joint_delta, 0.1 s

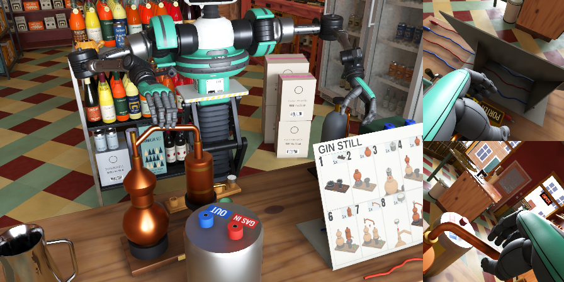R joints 54 77 -48 115 52 -40 27, 555 -297 412, 50 0 -86, 82 31 48, 29, tips 15 24 125, 21 68 125, 4 69 125, -13 69 122, -27 70 110. L joints 108 85 -114 111 -106 45 -86, 504 338 316, 27 -62 -74, -70 -65 29, 60, tips 15 -9 124, 21 -84 126, 4 -84 126, -12 -84 122, -28 -86 109. Torso joints 431. Base. Camera 1425 -421 811, -85 24 -46, 29 96 -3

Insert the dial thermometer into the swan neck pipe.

R507508506509513491497501t500499500i500500500m500500500r500500500l500500500 L500500500500500500500501t500501500i500500500m500500500r500500500 B500500500
